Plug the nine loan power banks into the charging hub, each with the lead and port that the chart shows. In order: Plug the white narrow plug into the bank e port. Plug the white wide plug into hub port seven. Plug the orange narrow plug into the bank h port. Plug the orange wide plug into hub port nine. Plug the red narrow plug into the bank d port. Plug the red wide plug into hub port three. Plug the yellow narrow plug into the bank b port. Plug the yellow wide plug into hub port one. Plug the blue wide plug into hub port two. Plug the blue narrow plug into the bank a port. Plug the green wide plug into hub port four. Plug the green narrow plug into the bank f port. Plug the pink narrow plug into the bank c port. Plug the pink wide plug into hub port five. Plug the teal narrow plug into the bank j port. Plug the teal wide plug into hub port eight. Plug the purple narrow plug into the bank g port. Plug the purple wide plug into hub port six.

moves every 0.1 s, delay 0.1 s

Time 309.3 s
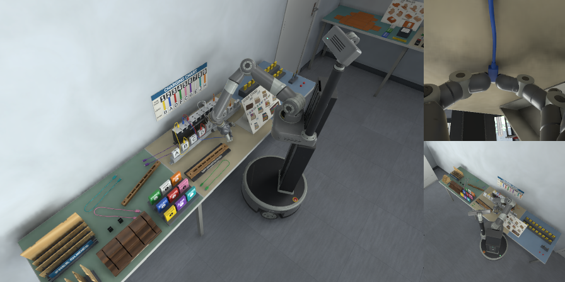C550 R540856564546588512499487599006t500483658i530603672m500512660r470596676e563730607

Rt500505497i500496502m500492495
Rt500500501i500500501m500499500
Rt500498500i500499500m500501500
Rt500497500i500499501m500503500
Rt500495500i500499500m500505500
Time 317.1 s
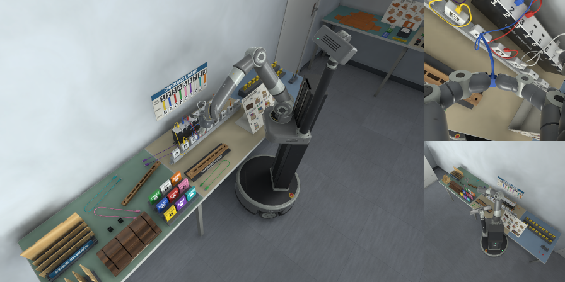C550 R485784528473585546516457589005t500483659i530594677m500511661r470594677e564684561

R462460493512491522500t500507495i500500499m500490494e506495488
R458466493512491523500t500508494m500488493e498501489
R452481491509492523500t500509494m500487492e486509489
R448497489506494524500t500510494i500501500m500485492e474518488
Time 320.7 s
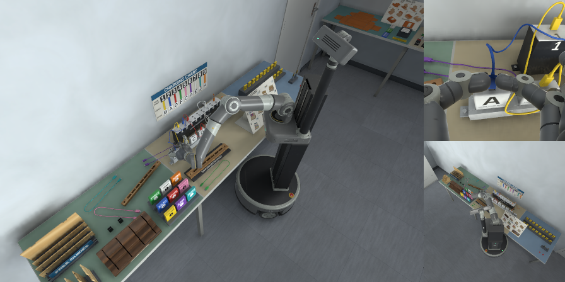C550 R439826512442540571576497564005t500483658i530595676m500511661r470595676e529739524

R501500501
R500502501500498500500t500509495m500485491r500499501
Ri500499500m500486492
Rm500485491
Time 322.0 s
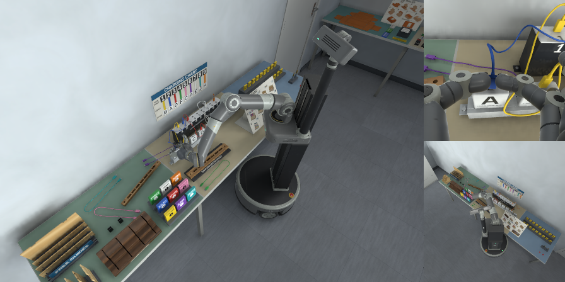C550 R439826513439541568573497568005t500483659i530594676m500511661r470594676e530736526

R499501500495500494500t500509495m500486492
R499500501490501489500t500510494m500485491
R499500502488501487500t500511494m500483490e497491527
R500500501488500487500t500510494m500485491
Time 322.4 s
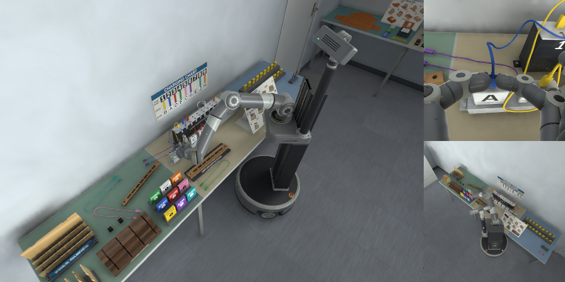C550 R439826513443551565573495568005t500483659i530594676m500511661r470594677e529733530

R499501500487500487500t500511494m500483490
R499501500487501487500
R499501501487501487500
R499501501487501486500m500482489
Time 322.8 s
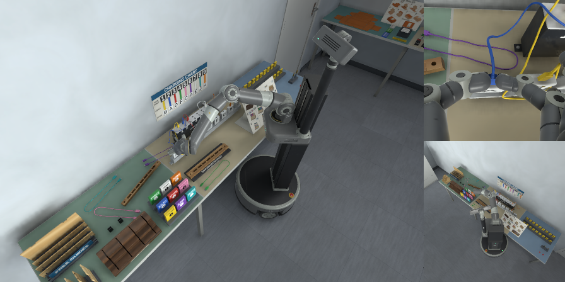C550 R439826513456572554573494568005t500483659i530594676m500511661r470594677e528731541

R499502501487501486500
R498502501487500487500
R499502502487500487500
R499503502488501488500
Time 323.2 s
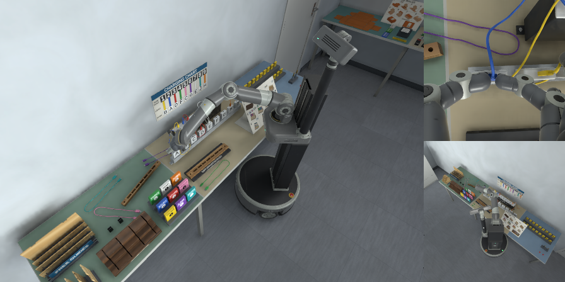C550 R439826513472588540572492569005t500483659i530595676m500511661r470594677e527733548

R499505501492501492500
R500508500
R501509499
R501511499
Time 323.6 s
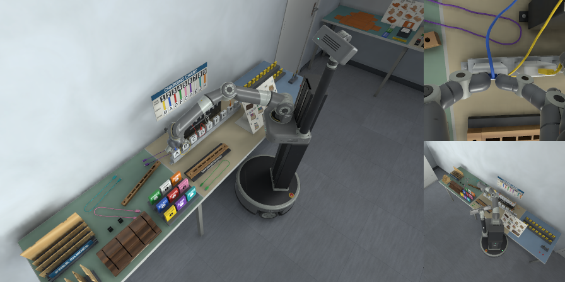C550 R439826513483594529572491569005t500483659i530595676m500511661r470594677e526737551

R501513500
R501514500
R501515499
R500516499
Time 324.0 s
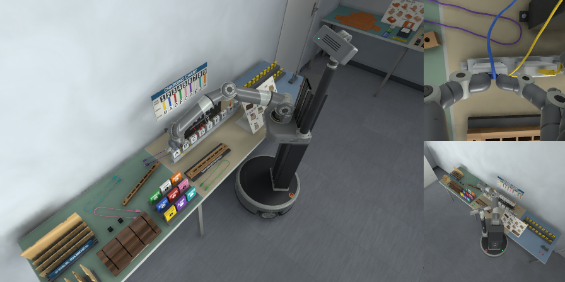C550 R439826513483594529572492569006t500483658i530595676m500512660r470594677e526737551

hold
hold
hold
R501508499
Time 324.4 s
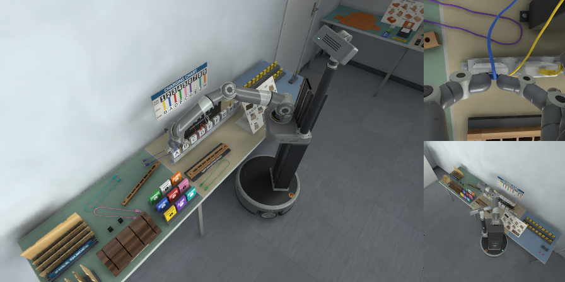C550 R439827513483594529572492569006t500484658i530595676m500513660r470594677e526737551

R501502499
R500501500
hold
hold
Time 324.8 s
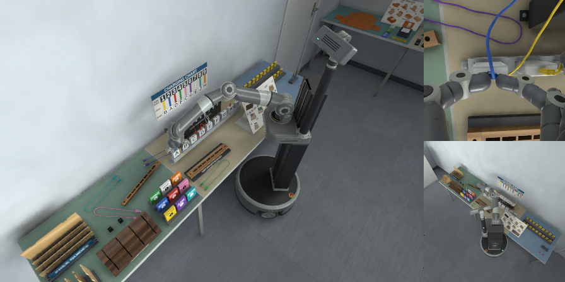C550 R439826513484594529572491569005t500483659i530595676m500512661r470594677e526737551

hold
R500500501
R500498501
R498498500500496500500
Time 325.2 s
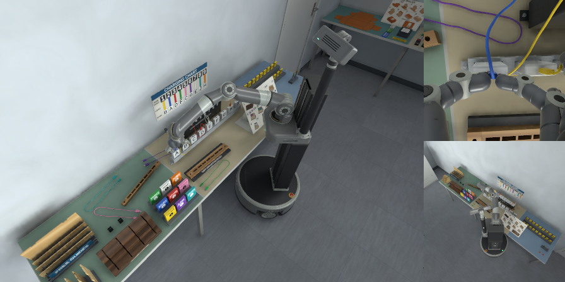C550 R439826513484594529572491569005t500483659i530595676m500511661r470594677e526736551

R496498499500492500500t500509495m500487493e500502507
R497500500500494500500t500508495m500489494
Rt500509495m500487493
Rt500508495m500489494
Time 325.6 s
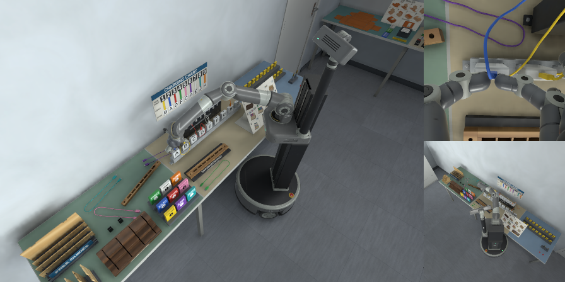C550 R438825513482594528566491574005t500483660i530594676m500511661r470594677e526737553

Rt500507496m500491495
R500500500
hold
R500500499
R501500498
R501501497
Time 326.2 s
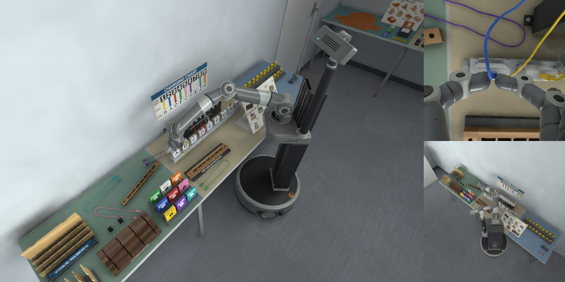C550 R438825513482594528566491574005t500483659i530594676m500511661r470594677e526737553

R501501498
R500502500
R500503500
R500504500
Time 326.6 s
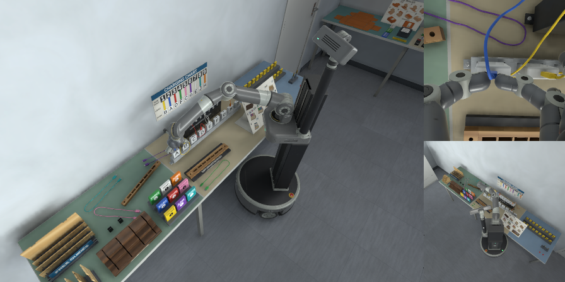C550 R438826512482594528566491574005t500483659i530594676m500511661r470594677e526737552

Rm500489494
Rt500508495m500488494
Rt500509494m500486492
Rt500510494m500485492
R501502500t500512493m500483490
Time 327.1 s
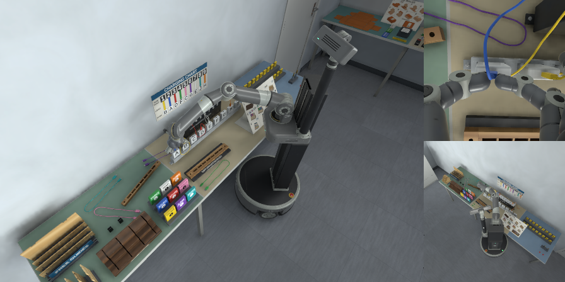C550 R438826512482594528566491574005t500483659i530594676m500511661r470594677e526737552

hold
R502502501
R503502502
R503502502
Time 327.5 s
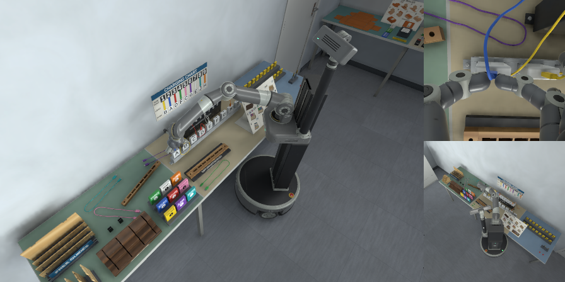C550 R438826512481594528566491574005t500483659i530594676m500511661r470594677e526737553

R502503502
hold
hold
R499503501
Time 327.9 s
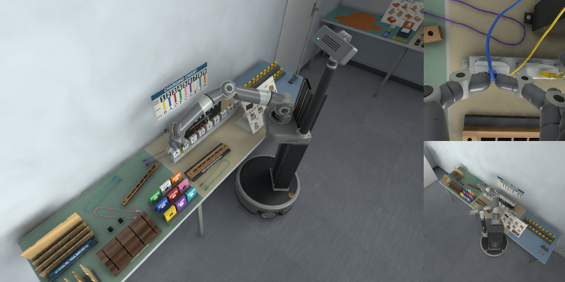C550 R439826512481594527566492574005t500483659i530594676m500511661r470594677e526736554

R498502500
R499501499
R499500499
R499501499
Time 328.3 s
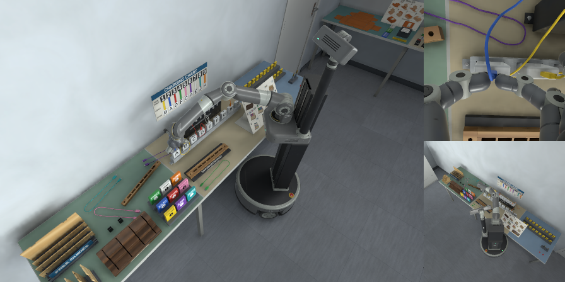C550 R438826512482594528566491574005t500483659i530594676m500511661r470594677e526737553

R500502500t500510494m500485491
R500503500t500509494m500486492
R500504500t500510494m500485492
R500504500t500511493m500483490
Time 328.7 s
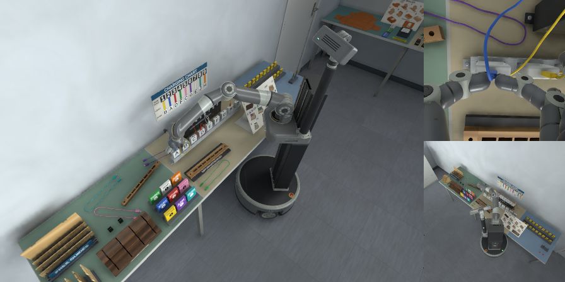C550 R438826512482594528566491574005t500483659i530594676m500511661r470594677e526737553

Rt500512493
hold
hold
R501503502
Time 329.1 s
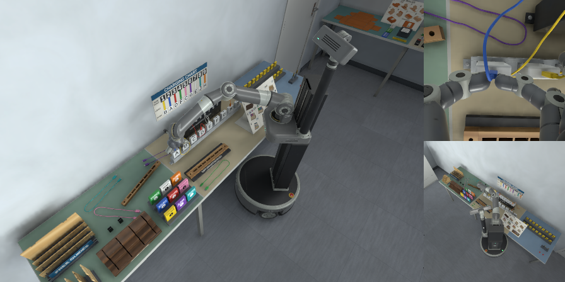C550 R438826512482594528566491574005t500483659i530594676m500511660r470594677e526737552

R501503503
R502503504
R502503504
R501505504
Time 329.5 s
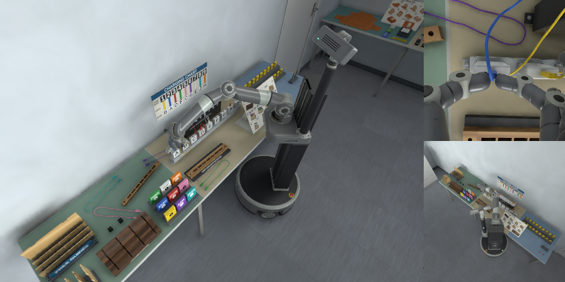C550 R439826512481594527566492574005t500483659i530594676m500511661r470594677e526736553

R501507503
R500509502
R500510502
R500512502
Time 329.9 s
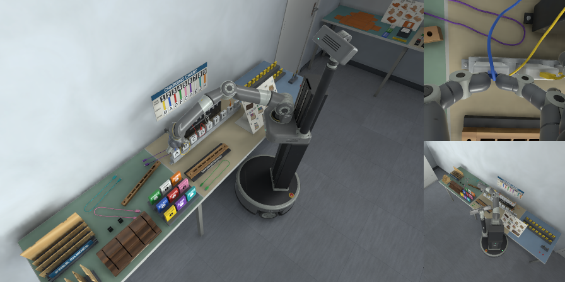C550 R439827513481594527566492574005t500483659i530594676m500512661r470594677e526736554

R500512502
R500509501
hold
hold
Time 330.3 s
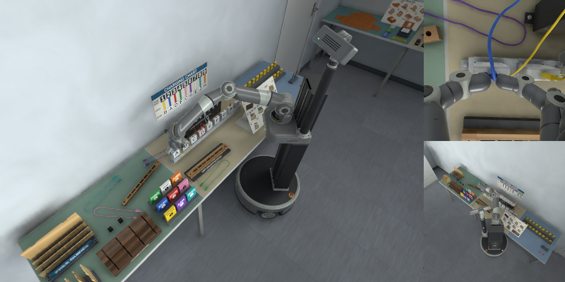C550 R439828513481594527566492574006t500483658i530594676m500512661r470594677e526737554

R501504501t500506497m500490495
R501500501t500500501m500499500
R500499501t500498500m500501500
Rt500497500m500503500
R500498501t500495500m500505500
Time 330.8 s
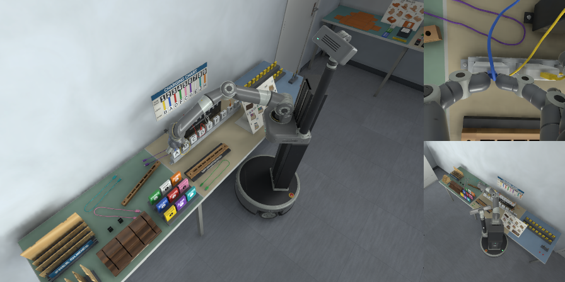C550 R439827513482594528566491574006t500482659i530594676m500512661r470594677e526737554

R500497500t500495500i500511494m500508500r500511494
R500497500t500497499i500520489m500506499r500517491
Rr500517491
Ri500515491r500516489
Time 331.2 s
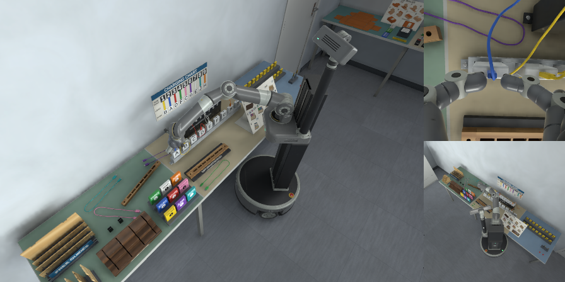C550 R439827513482594528566491574018t500478658i530607669m500519660r470606671e526736554

Ri500512491r500514490
R501498499t500497500i500510492m500504500r500511491
R505490493t500495500i500507494m500506500r500508494
R510480485m500505500
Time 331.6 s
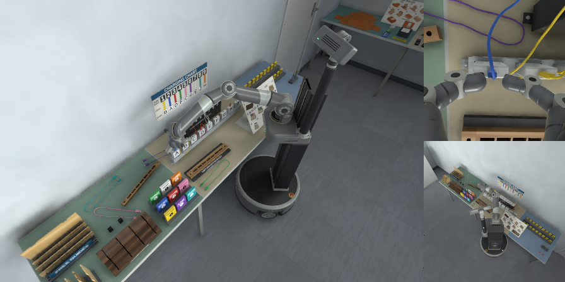C550 R439826512482594528566491574021t500477658i530622659m500521660r470622659e526736554

R515469478498502501500
R520464473495505501500i500501499e509476500
R525467470488510501500
R530475469483516502500
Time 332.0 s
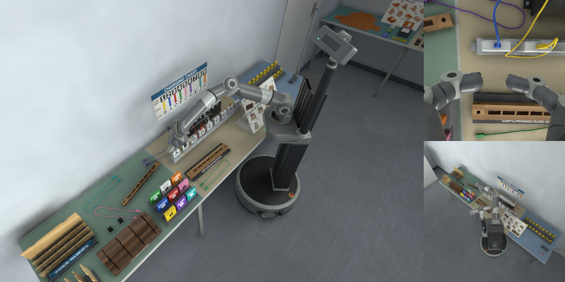C550 R446812502481595523570497571029t500473657i530624657m500525660r470625657e529727552

R534486468480519501500
R537495466479519500500
R538500465480520498500
R539500463480520496500e509488514
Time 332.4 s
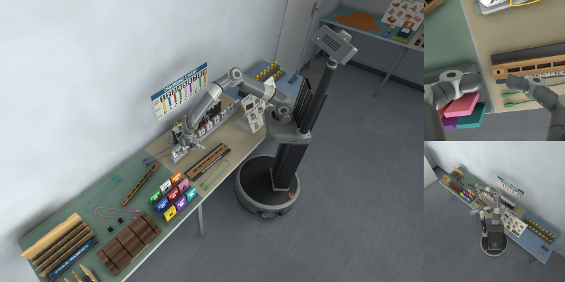C550 R461807487482598500587516547029t500473658i530624657m500525660r470625657e535716560

R540500462482521494500e508490509
R541500461484522492500e507490502
R542501460487523491500
R541505461489523491500
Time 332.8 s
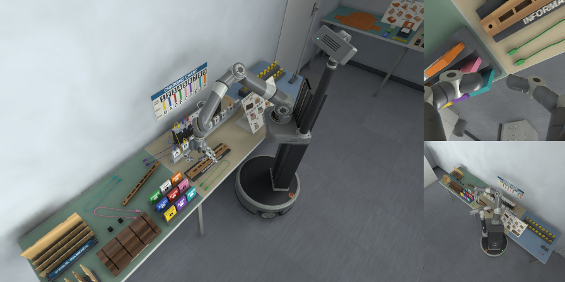C550 R479807469486597480598516511029t500473658i530624657m500525660r470625657e539710563

R537515465490525492500
R531526471491526494500
R521538481491526495500
R512545489491525496500
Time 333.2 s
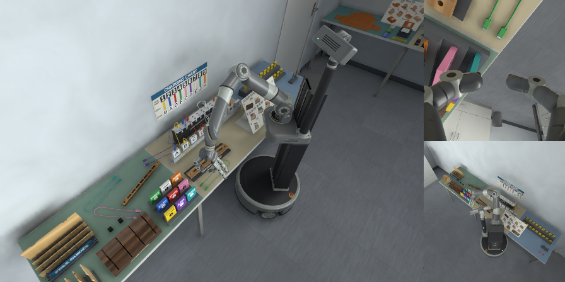C550 R494816455487595472596505471029t500473658i530624657m500525660r470625657e542704554

R505549497491524498500
R502548500492523499500
R502541500493519500500
R501534501495515501500
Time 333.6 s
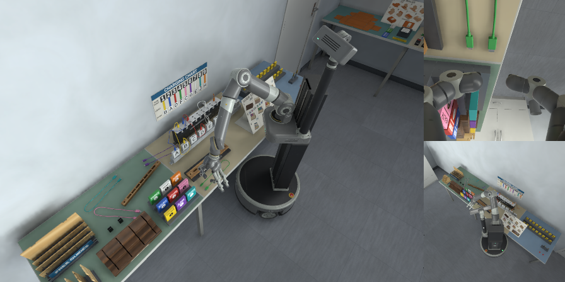C550 R496836453479592467579496439029t500473658i530624657m500525660r470624657e543704542

R500529502497510501500
R499525501498506501500
R499516501
hold
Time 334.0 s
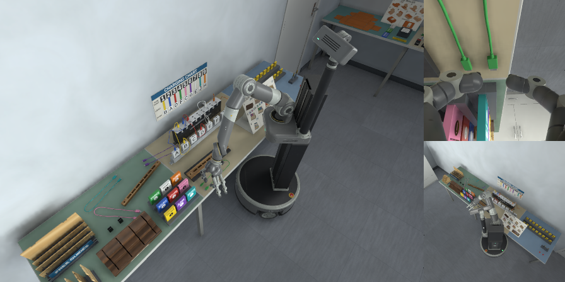C550 R496848453474590465570493429029t500473658i530624657m500525660r470624657e547704523

R500500501500500500500
hold
hold
R501506499t500503500m500497500
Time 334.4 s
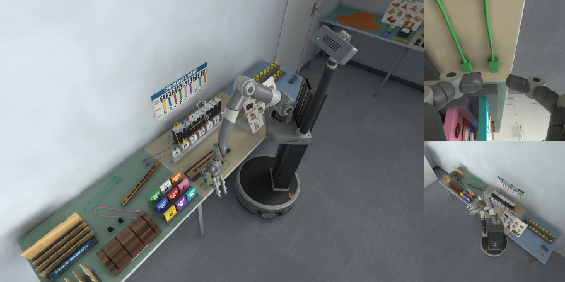C550 R496849453474590465570493429029t500473658i530624657m500525660r470625657e548705522

R501512500501499499500i500499501m500496499r500499501
R500514500502499499500i500501500m500497500r500500499
R499513501t500502499i500499501m500496498r500499501
R501511500t500499500i500500499m500500501r500501499
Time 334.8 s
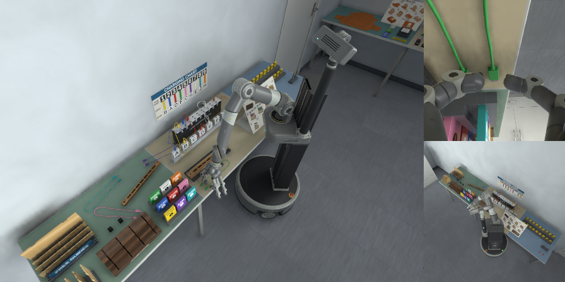C550 R496854453475591467571494430023t500475657i530625656m500522660r470623658e546708520

R500509499t500500501m500501500
R499506501t500500501i500504496
R500504501i500505496r500501499
hold
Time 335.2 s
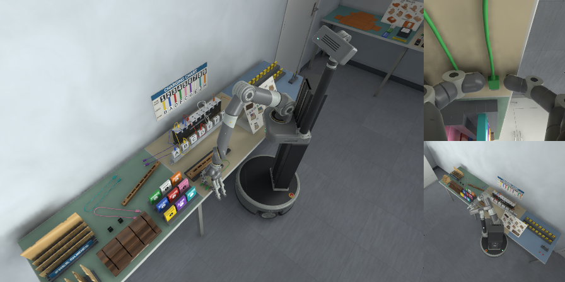C550 R496857453475591467571494430023t500476658i530621661m500522660r470623659e546710516

hold
R501502500500500499500i500501499
Rt500504500m500495500r500502498
hold
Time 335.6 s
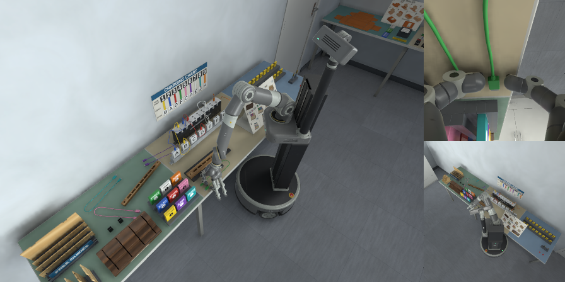C550 R496857453475591467571494430023t500476657i530625657m500522660r470623659e546710516

Rt500504500
Rt500503500m500495500
Rt500503501m500495501
Rm500495500
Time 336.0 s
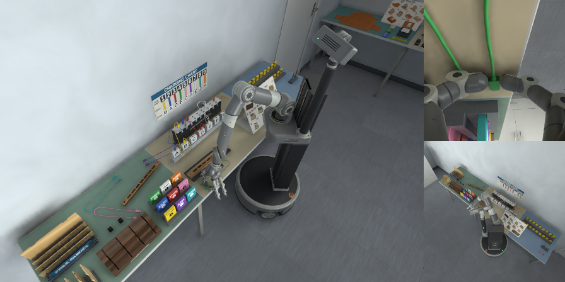C550 R496857454475591467571494430014t500480657i530625657m500516660r470622659e546710517

Rt500503500m500495500
Rt500501500m500495499
R501502499t500504498i500498502m500492496r500501499
Rt500509495i500494505m500484491r500498502
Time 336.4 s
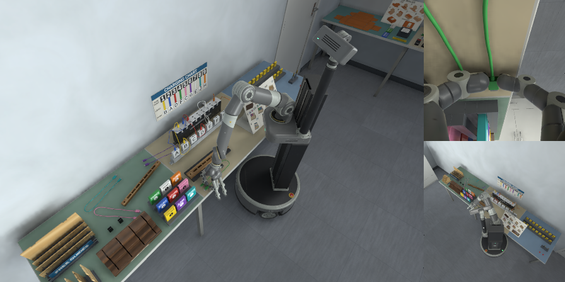C550 R496857454475591467571494430009t500481658i530625657m500513661r470622659e545710517

Rt500514492i500493506m500478485r500494505
Ri500492506m500478486r500492507
Ri500492506r500491507
Ri500492506r500493505
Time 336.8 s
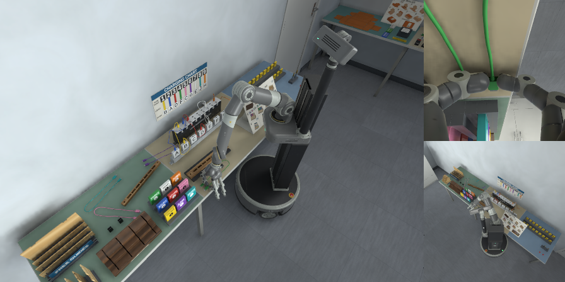C550 R496857453475591467571494430009t500481658i530617664m500513661r470615665e545710517

Ri500492505r500495504
Ri500492505
Ri500492505
R501494499500499501500i500492505
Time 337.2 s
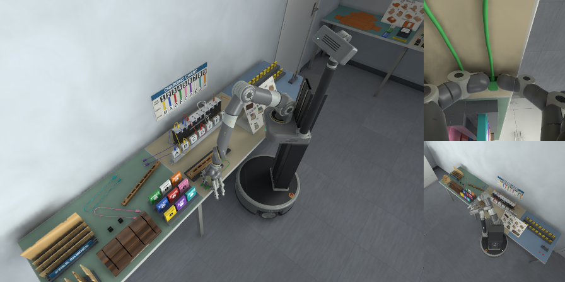C550 R496857453475591467571494430009t500481658i530607670m500513661r470608670e545710517

R500481500500499502500i500492504
R500464501500498505500t500513493m500479487r500501499
R500451502502497507500t500510495i500495502m500485491
R501443501505495510500t500508496i500494502m500488493r500501499
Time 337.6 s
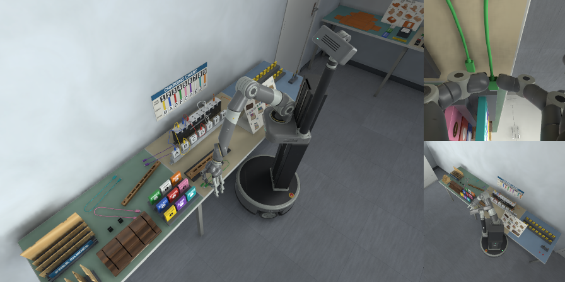C550 R496846454471590467573498432008t500481658i530598675m500513661r470605672e550704518

R500440502508493512500t500510495m500486492e536463510
R501439501511492514500t500511494i500497501m500484491e537466511
R501439501514491516500t500512493m500482489r500505497
R502439500516491517500t500514492i500501500m500480487
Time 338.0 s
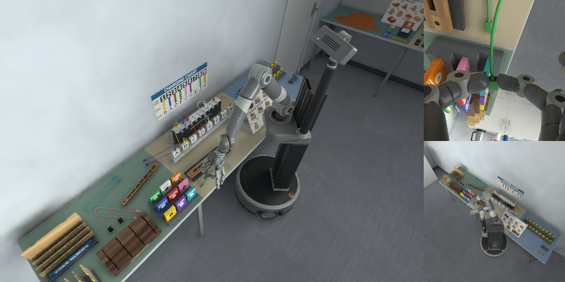C550 R496820455457587474578521441008t500481659i530593676m500513661r470602674e566687522

R502438500517492517500t500515491m500478486
R502439501516493516500r500503498
R501440502515495516500
R501439502514495515500
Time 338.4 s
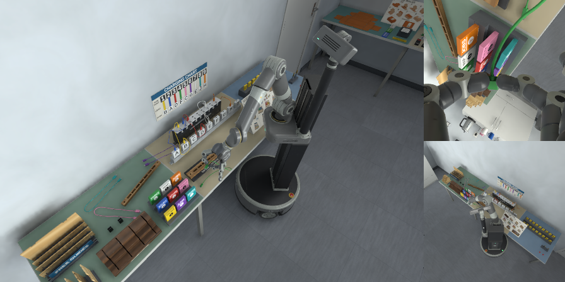C550 R496793455439578487575552460008t500481659i530594676m500513661r470607671e583677525

R501438502513495513500
R501439503512494512500
R500439504512494510500
R500439504512494509500
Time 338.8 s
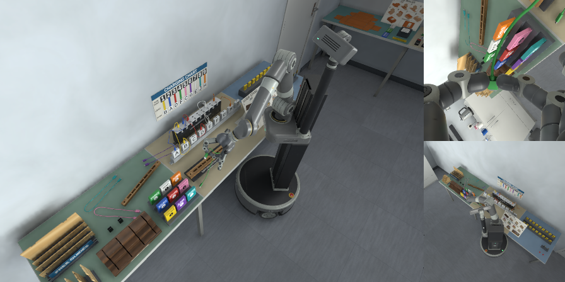C550 R497766457426567494566572478008t500481659i530594676m500513661r470606672e595671530

R501439505511493509500
R501439505511493509500
R500439506511493508500
R499440506511494507500
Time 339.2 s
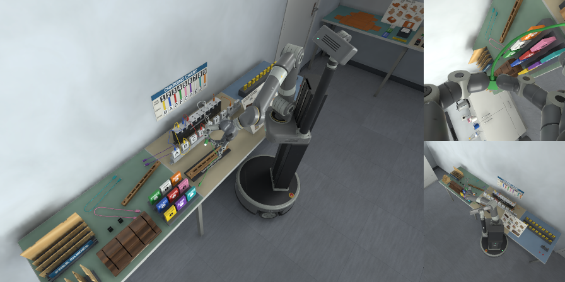C550 R497739459418558496558582498008t500481659i530594676m500513661r470606672e606668537

R499439506511494507500
R500442505510494507500
R501447505509495506500
R500463504506497504500
